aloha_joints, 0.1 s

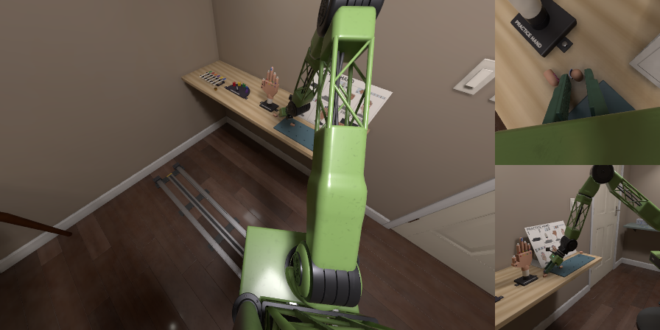R joints -2 49 113 -31 -26 14, 950 83 11, 63 25 -74, 36 -93 -1, 25. Torso joints 574. Base. Camera 12 203 725, 57 7 -82, 12 -99 0
[-0.032, 0.855, 1.970, -0.541, -0.453, 0.250, 0.24, 0.574, 0.000, 0.000, 0.000]

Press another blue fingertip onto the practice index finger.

[-0.029, 0.833, 1.982, -0.550, -0.434, 0.254, 0.24, 0.574, 0.000, 0.000, 0.000]
